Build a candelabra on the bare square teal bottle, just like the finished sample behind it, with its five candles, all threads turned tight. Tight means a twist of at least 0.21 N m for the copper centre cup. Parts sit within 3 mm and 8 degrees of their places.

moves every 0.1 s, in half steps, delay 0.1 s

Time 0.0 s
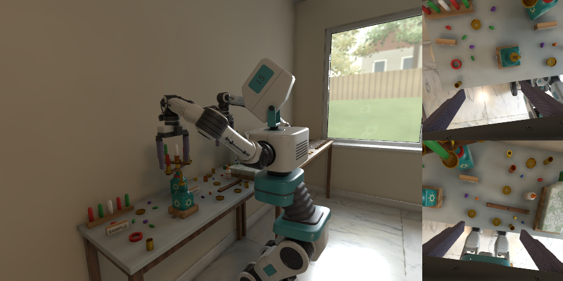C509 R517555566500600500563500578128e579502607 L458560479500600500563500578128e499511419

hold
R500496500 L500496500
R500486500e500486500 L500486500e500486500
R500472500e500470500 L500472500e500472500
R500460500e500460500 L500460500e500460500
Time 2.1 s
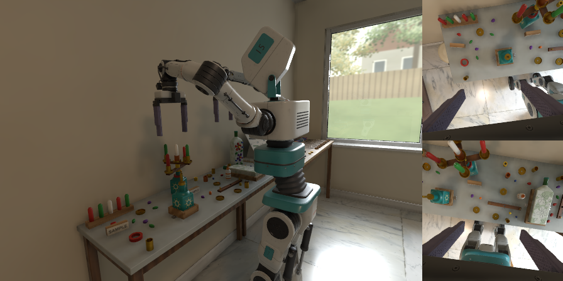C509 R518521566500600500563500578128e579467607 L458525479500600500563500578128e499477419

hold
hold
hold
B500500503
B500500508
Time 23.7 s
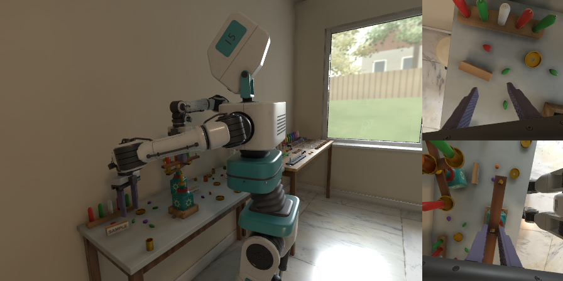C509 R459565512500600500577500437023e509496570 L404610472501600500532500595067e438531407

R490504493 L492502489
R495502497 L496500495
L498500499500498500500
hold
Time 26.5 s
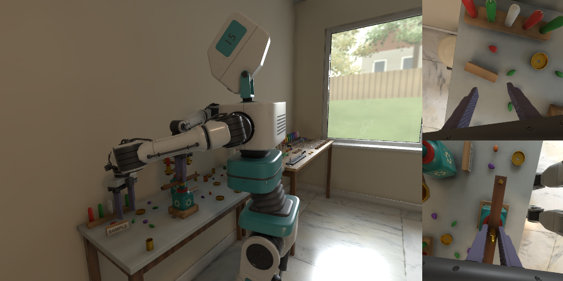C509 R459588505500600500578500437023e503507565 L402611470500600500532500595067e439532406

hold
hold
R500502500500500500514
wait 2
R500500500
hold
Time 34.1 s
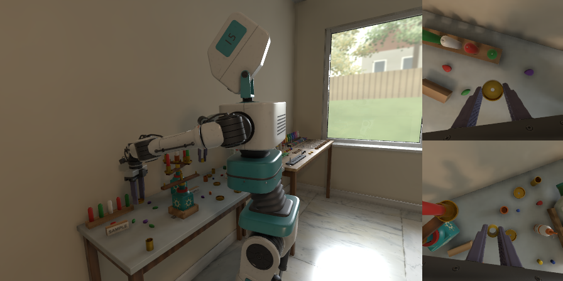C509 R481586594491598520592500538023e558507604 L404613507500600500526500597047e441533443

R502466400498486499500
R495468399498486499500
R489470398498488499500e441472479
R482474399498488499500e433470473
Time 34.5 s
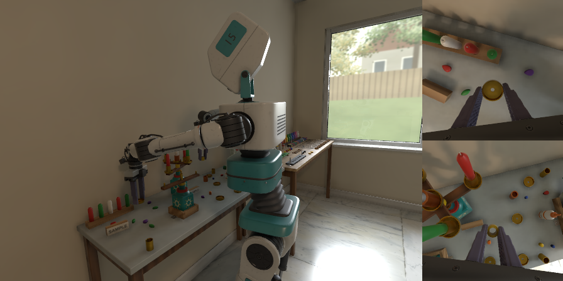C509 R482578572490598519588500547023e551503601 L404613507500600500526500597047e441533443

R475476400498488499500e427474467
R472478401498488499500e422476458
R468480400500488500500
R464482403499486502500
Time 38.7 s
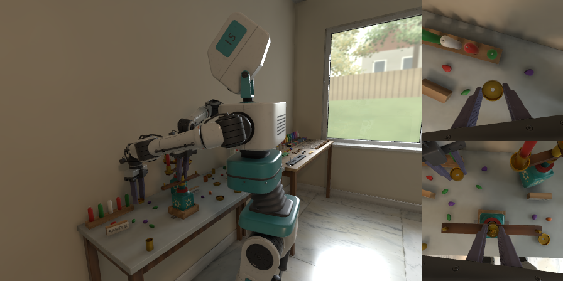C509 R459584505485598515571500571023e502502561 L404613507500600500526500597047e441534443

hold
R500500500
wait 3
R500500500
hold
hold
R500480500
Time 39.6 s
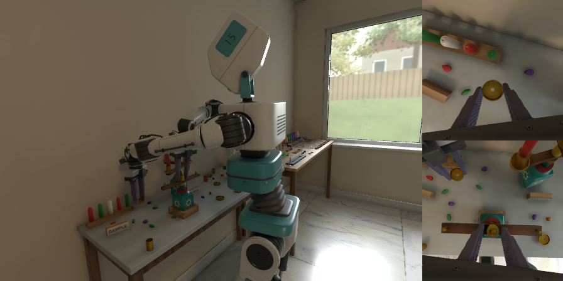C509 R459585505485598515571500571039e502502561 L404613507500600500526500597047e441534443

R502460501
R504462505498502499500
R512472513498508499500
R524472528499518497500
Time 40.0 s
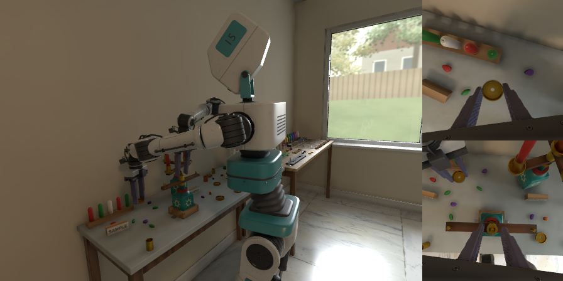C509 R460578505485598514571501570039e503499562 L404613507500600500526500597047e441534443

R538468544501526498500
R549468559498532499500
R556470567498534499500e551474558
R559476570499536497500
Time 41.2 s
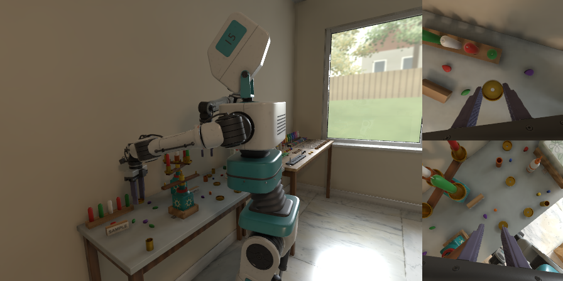C509 R492566546499599515600501504039e539492594 L404613507500600500526500597047e441533443

R558508572498538499500
R556510571498538499500
R556512571498536499500e593524516
R556514571498536499500
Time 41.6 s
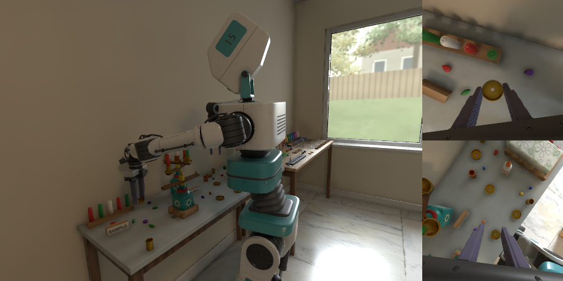C509 R505568562503599513597501475039e560499602 L404613507500600500526500597047e441533443

R554516570500536500500
R554518570500536500500
R554520570498536499500
R553522572499536502500
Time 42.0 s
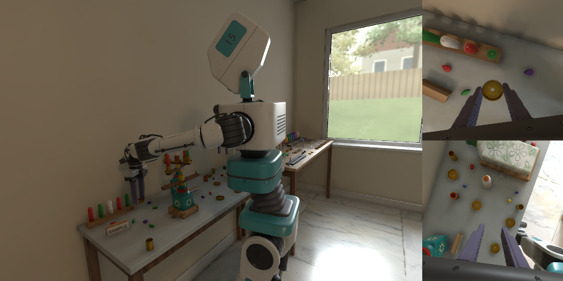C509 R517572578506599510586500450039e581506604 L404613507500600500526500597047e441534443

R554524570499536502500
R552524569500536500500
R550526568500536500500
R550528568499536502500
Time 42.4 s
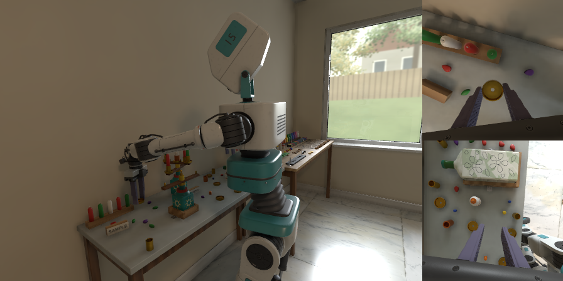C509 R528577593507600506569500428039e598515600 L404613507500600500526500597047e441534443

R552528569499536502500
R550530568502536501500
R548532569502536501500
R549532567499538502500e529522479
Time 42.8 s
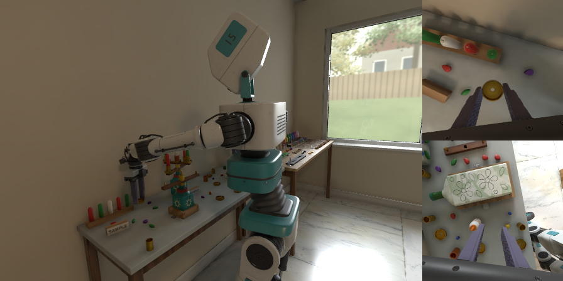C509 R539583609507600503547500412039e609520595 L404613507500600500526500597047e441534443

R549534567501538503500
R548536569501536503500
R549538567501536503500
R547538567501536503500
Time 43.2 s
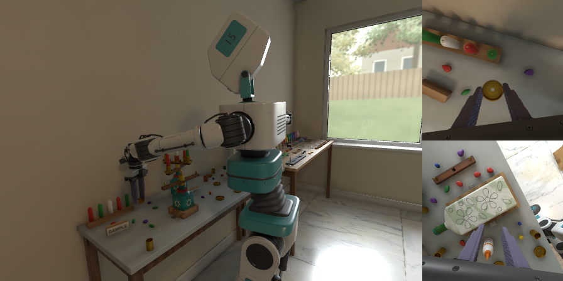C509 R550591624506600500520499402039e614523591 L404613507500600500526500597047e441533443

R547538567502536501500
R547538567502536501500
R547540567501536503500
R547542567501536503500
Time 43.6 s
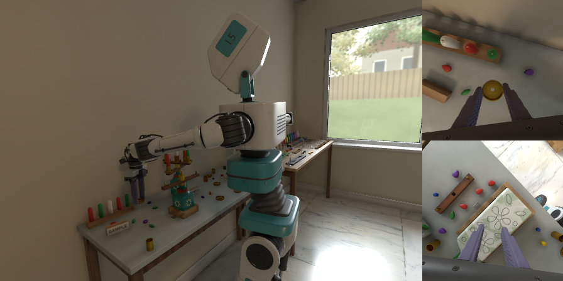C509 R560599639504600499492499400039e614523591 L404613507500600500526500597047e441533443

R545542566504536502500
R543542565504536502500
R543544565502536501500
R543546565502536501500
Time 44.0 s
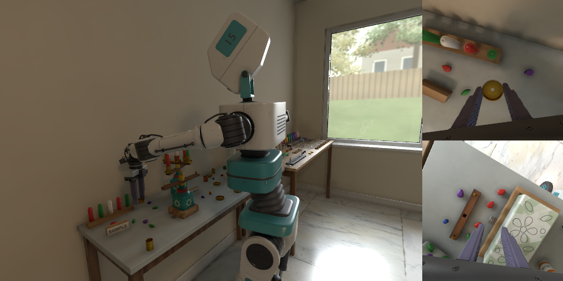C509 R570609653502600498465499406039e609521594 L404613507500600500526500597047e441533443

R542546562504534502500
R537538555504530502500e440510525 Le501500498
R529530544504524502500e445524519
R515520523502514501500
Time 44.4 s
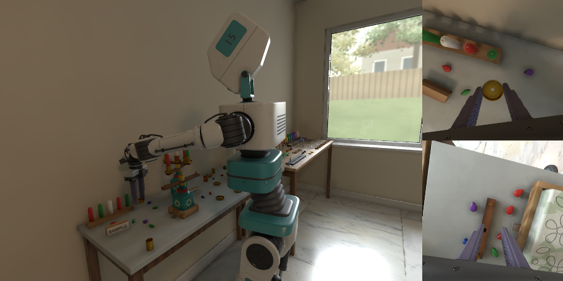C509 R579618667500600499442499419039e596520601 L404613507500600500526500597047e441533443

R504506509
hold
hold
R504520497
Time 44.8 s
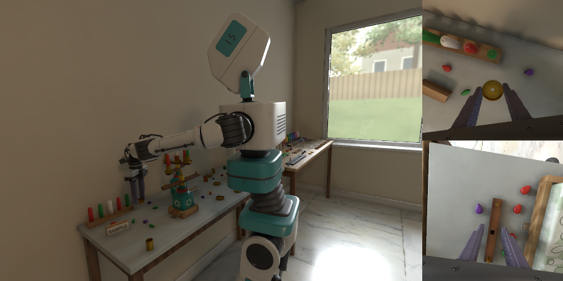C509 R581621670500600499437499422039e591523602 L404613507500600500526500597047e441533443

R503538495
R502532496
R500518500
R500508500
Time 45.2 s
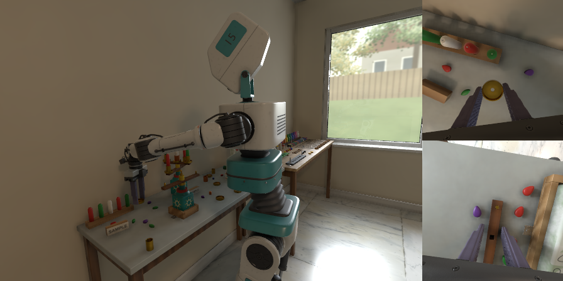C509 R581626669500600499437499422039e589526602 L404613507500600500526500597047e441533443

hold
hold
R500500500500500500461
hold
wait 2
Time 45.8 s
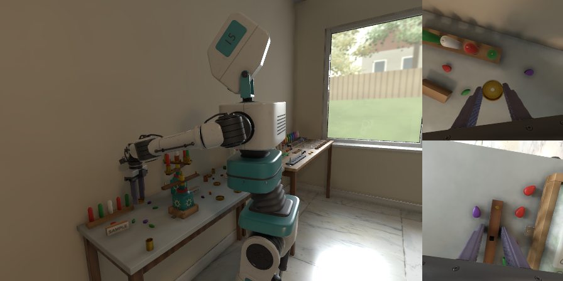C509 R581627669500600500437499422039e588526602 L404613507500600500526500597047e441533443

hold
hold
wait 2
R500476500500496500500 L503488481
R497448496500490500500 L505474460
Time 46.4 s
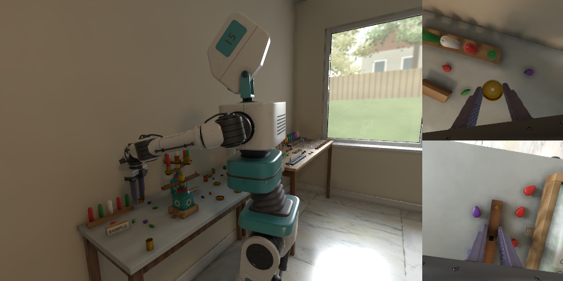C509 R581627669500600500437499422023e588526602 L404613507500600500526500597047e441533443

R489428486500478500500 L507462438
R480420474500468500500 L510454427501502498500
R470424462500464500500 L510450422
R464432452500462500500 L510450424e493472420
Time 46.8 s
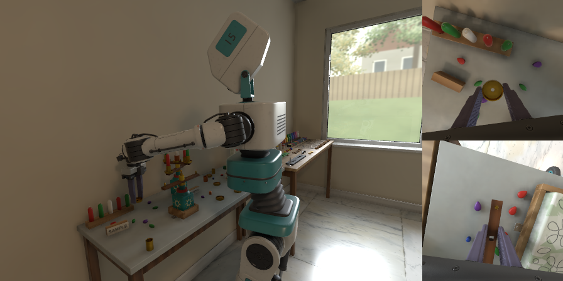C509 R579613666500600500450500413023e600520599 L405605495499600501527500596047e437530427

R457440444498462499500 L508462439
R452448440498462499500 L506474458
R449456438498462499500 L504486475
R444462433497462501500 L502492487
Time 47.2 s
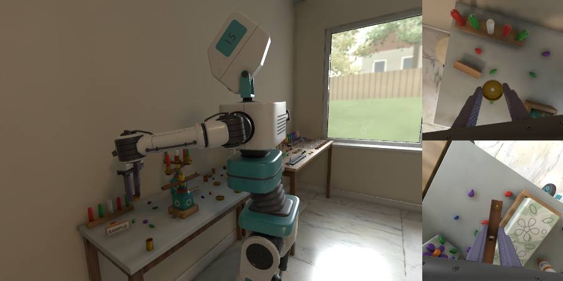C509 R570600654500600501477501403023e612519593 L408597482500600501527499596047e437526412

R443466431497464501500e512506490
R445468432497464501500e507508495
R443470431497462501500e504504497
R442474428498462499500
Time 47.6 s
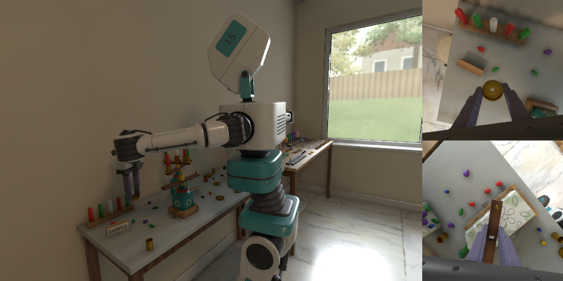C509 R558591640500600501505501400023e615520591 L408596480500600500527500596047e437526411

R442476428500462500500
R442478428497464501500
R442478428497464501500
R442480428497462501500
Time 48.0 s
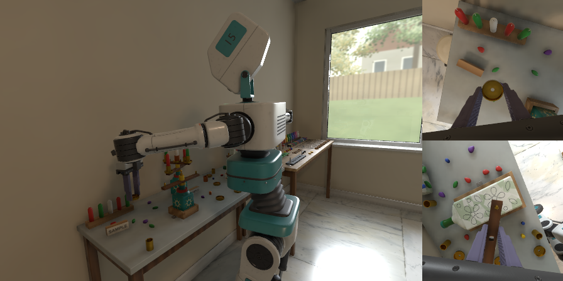C509 R546586624500600501533501406023e614520592 L408596480500600500527500596047e437526411

R442482428499462502500
R442484428500462500500
R442484428498464499500
R442484428497464501500
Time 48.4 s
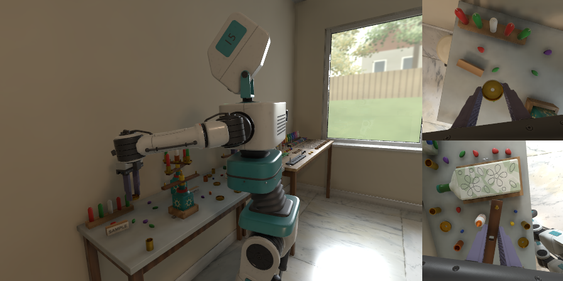C509 R533582608500600501559501419023e607518596 L408596480500600500527500596047e437526411

R441484427499462502500
R441484427500462500500
R442486428498464499500e431480521
R442486428497464501500e427476519
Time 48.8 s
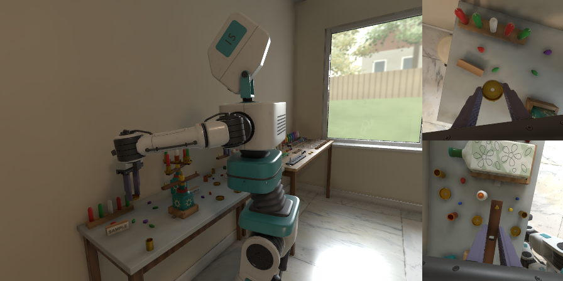C509 R521578591500600501579500439023e595516601 L408596480500600500527500596047e437526411

R442486428499462502500e425476516
R443488426499462502500
R441488427499464502500
R442488425498464499500
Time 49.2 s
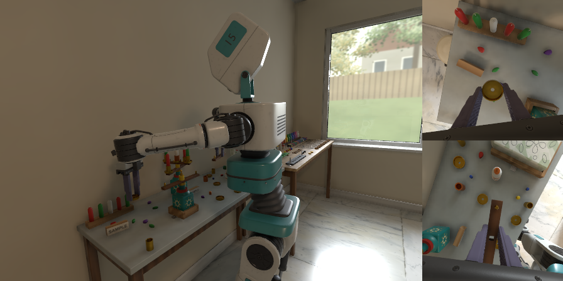C509 R508575575500600500593500464023e577511605 L408596480500600500527500596047e437526411

R443490426498462499500
R442490428499462502500
R443490426499464502500
R442488425499464502500e408478473
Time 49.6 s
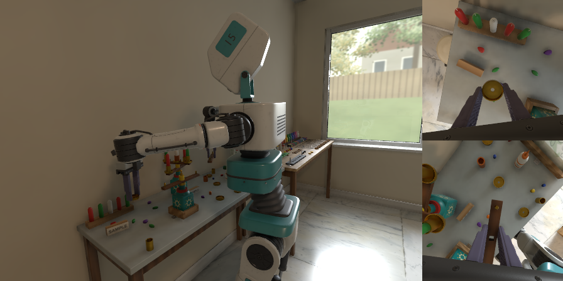C509 R496573559501600500600499492023e556507603 L408596480500600500527500596047e437526411

R441490427499462502500
R442490428499462502500
R443490426499464502500
R443490426500464500500
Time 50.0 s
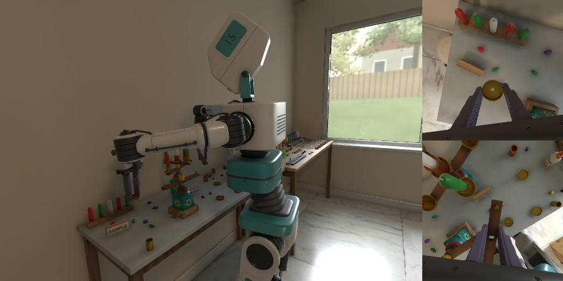C509 R483571542500600500598500521023e536504596 L408596480500600500527500596047e437526411

R443490426500462500500
R442492425499462502500
R442492425499464502500
R443490426499464502500e441492436
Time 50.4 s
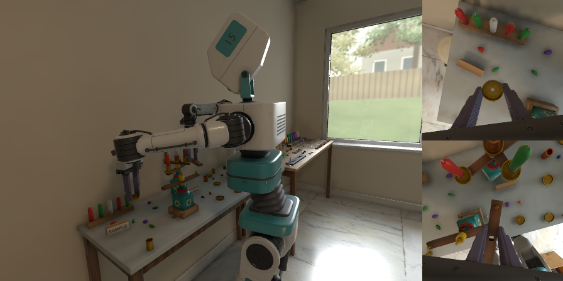C509 R471569526501600500588499548023e518503583 L408596480500600500527500596047e437526411

R443490426499462502500e445492432
R446492430499464502500
R457494442499472502500
R469494460499480502500
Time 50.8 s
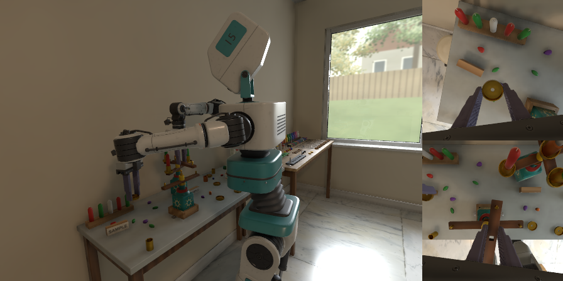C509 R459567509501600500571499570023e505502568 L408596480500600500527500596047e437526411

R480496477499488502500
R488498487499494502500
hold
R498500499500498500500
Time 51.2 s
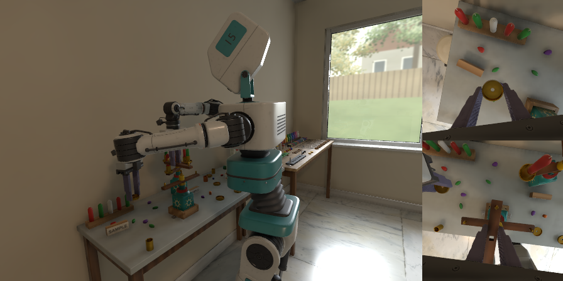C509 R454566503500600500563500577023e502502561 L408596480500600500527500596047e437526411

hold
hold
R513514518500502500500
R523528534
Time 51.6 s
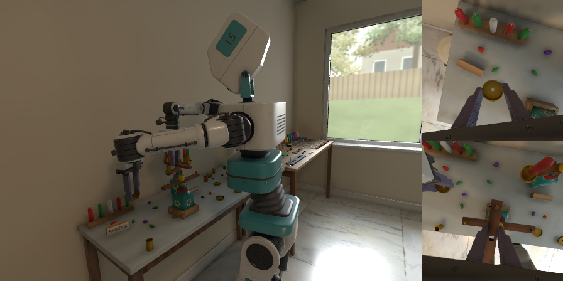C509 R454566503500600500563500578023e501502561 L408596480500600500527500596047e437526411

R517528529
R506522510
R500518500 L499500497
R499518497
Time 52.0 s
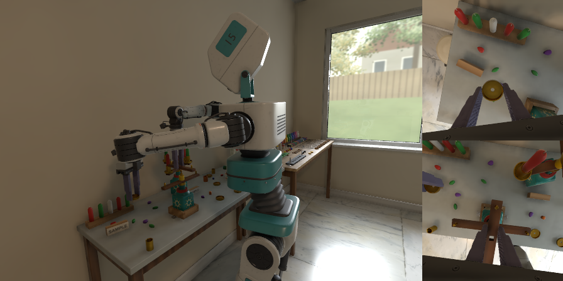C509 R457571508500600500563500577023e504505566 L408596480500600500527500596047e437526411

R500518500
R500518500
R500516500
R500514500
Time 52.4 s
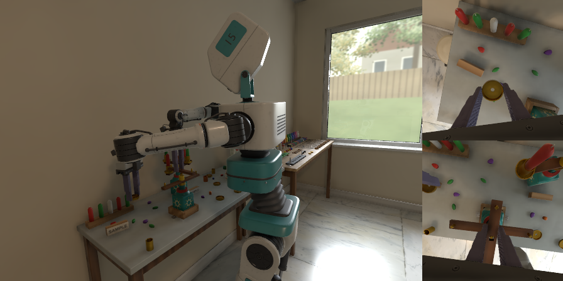C509 R457576508500600500563500577023e504507566 L408596480500600500527500596047e437526411

R500516500
R500518500
hold
R500502500
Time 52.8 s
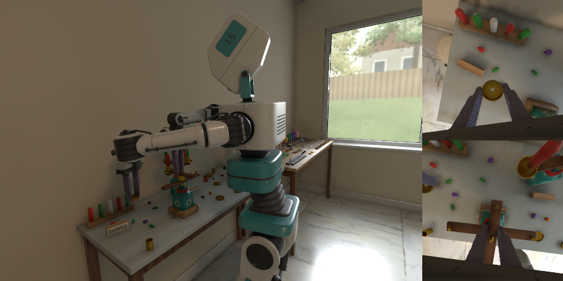C509 R457579508500600500563500577023e503509566 L408596480500600500527500596047e437526411

hold
hold
R500500500500500500514
hold
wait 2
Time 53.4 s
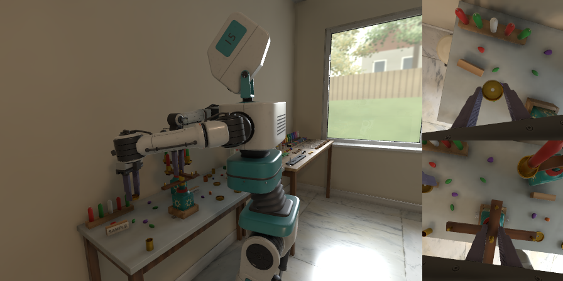C509 R457579508500600500563500577035e503509566 L408596480500600500527500596047e437526411

hold
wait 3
R500480500
R503462504500500500511 L502496501
R510462512500502500500 L513484505
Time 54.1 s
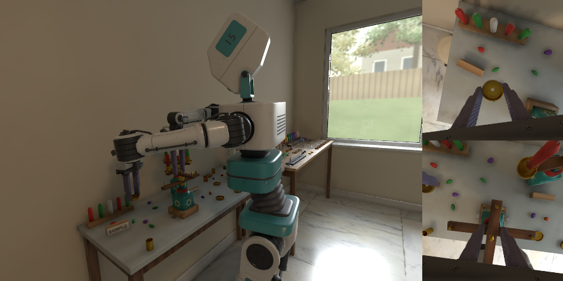C509 R456576508500600500563500577037e503508566 L408596480500600500527500596047e437526411

R520472523 L528470512500502500500
R533482541500502500500 L544456520
R546492559500504500500 L556448526
R553504576500504500500 L564444533
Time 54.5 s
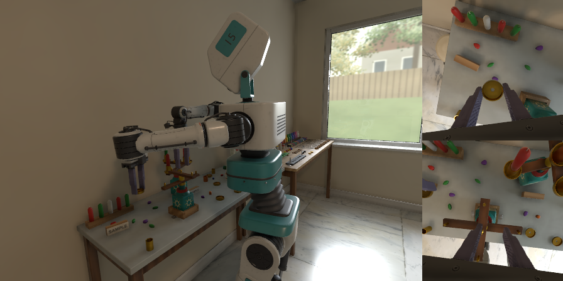C509 R462571515499600500565500576048e508505572 L415588483500600501528500596047e437523411

R555516586501504498500 L570444535e496470525
R553526590501506498500e572510566 L572446539498502499500
R549530590e578512562 L572450539
R543532592501504498500e579518556 L575456543
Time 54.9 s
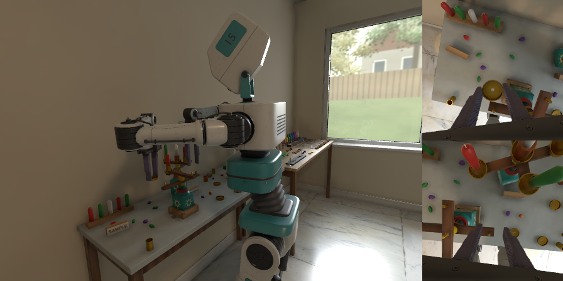C509 R473575534499600500568501574048e522506588 L430576492499600500528501596047e436517416

R540536592499506497500e577522546 L576462545
R536538592501506498500 L573468546
R534542591500506500500 L568474543
R527542592 L552482535501502498500
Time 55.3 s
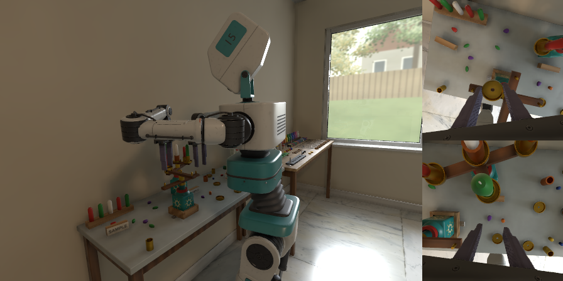C509 R481583554500600500570501571048e539511599 L446568502499600499529501596047e436513427

R524544593501504498500 L536490525
R519544595503506499500 L520496513
R517548594502506501500 L510498507
R513548594502506501500
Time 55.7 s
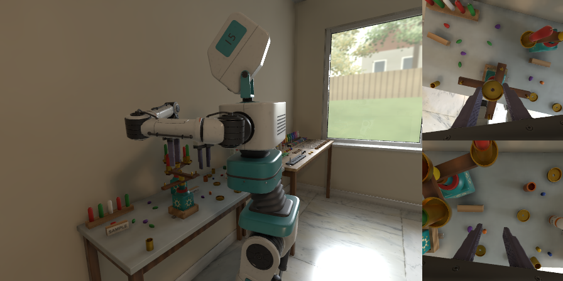C509 R486593575500600499573500568048e554516603 L453566506500600500529500596047e437512434

R507548596e525508504 L502500501
R502550593500504500500
R498550593500506500500
R494550591502506501500
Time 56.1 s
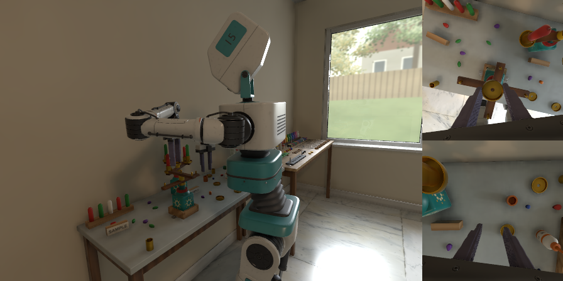C509 R487604596500600499575501566048e560519605 L453566507500600500529500596047e437512435

R489548584502504501500
R488538563502504501500
R487524543
R492514525
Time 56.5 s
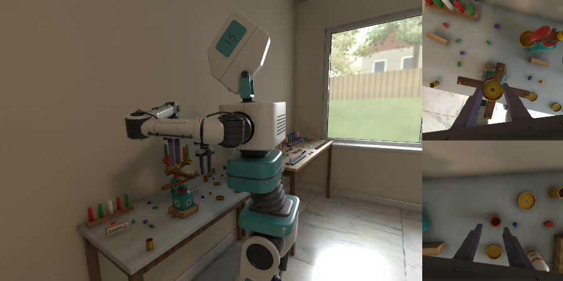C509 R485613612500600499578501563048e557524604 L453566507500600500529500596047e437512435

R495508513
hold
hold
hold
hold
